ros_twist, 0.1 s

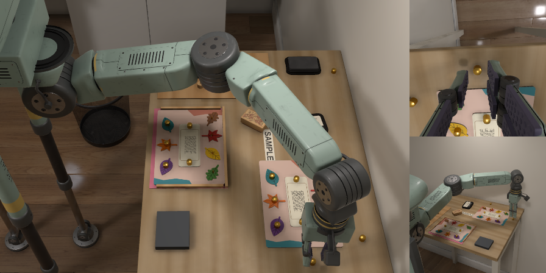R 770 -325 46, 0 0 -100, -100 5 0, 24. Base. Camera 547 -791 1016, 0 61 -79, 100 0 0

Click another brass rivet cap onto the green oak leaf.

twist: {linear: {x: 0.005, y: 0.008, z: -0.049}, angular: {x: 0.00, y: 0.00, z: 0.00}}
gripper: {position: 0.024}
cmd_vel: {linear: {x: 0.000, y: 0.000}, angular: {z: 0.00}}
